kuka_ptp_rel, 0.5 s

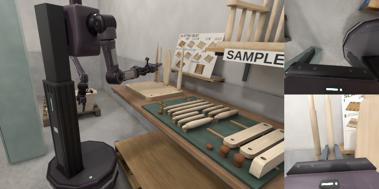R joints 5 5 -14 87 28 10 6, 664 -243 971, 95 -22 22, -22 -97 0, 19. L joints 44 43 -124 93 -34 -44 119, 188 269 574, -1 23 -97, -29 -93 -22, 110. Torso joints 740. Base. Camera -567 -951 1162, 77 55 -32, 59 -80 3

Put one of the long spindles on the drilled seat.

R: PTP_REL {A1 0.22, A2 -0.37, A3 0.14, A4 -2.47, A5 0.02, A6 2.23, A7 0.76}
R: GRIP(0.0)
